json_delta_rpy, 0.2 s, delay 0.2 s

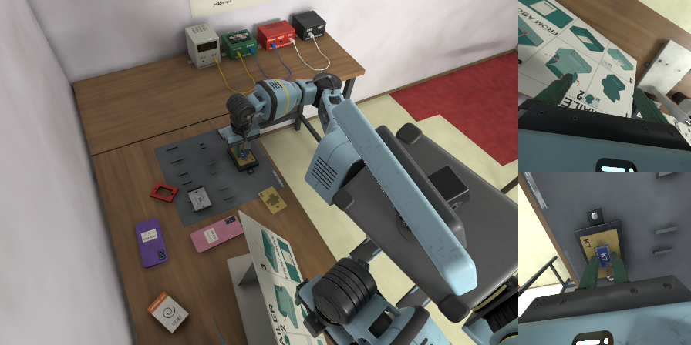R 202 -585 35, -1 0 -100, 98 -18 -1, 23. L 431 23 267, 0 0 -100, 0 100 0, 110. Base. Camera 639 82 984, -37 -47 -80, -81 59 2

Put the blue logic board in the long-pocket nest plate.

{"right": {"position": {"x": 0.0, "y": -1.0, "z": 2.6}, "grip": 0.32}}
